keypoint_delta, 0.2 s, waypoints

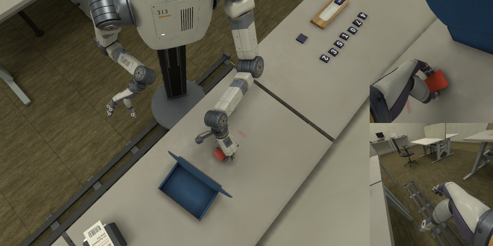R -303 898 355, -9 72 -69, -99 0 13, 96, tips 15 -12 123, 21 106 124, 4 106 125, -13 107 122, -28 104 102. L 161 984 203, 0 100 0, -62 0 78, 49, tips 15 -14 124, 23 -78 125, 6 -78 125, -9 -40 60, -21 -39 54. Base. Camera 1013, -2 94 33, 100 2 0

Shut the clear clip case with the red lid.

R500500500 L503491516514500491485500507t501482497i499510499m500509498r500499497l500500499 B500500500
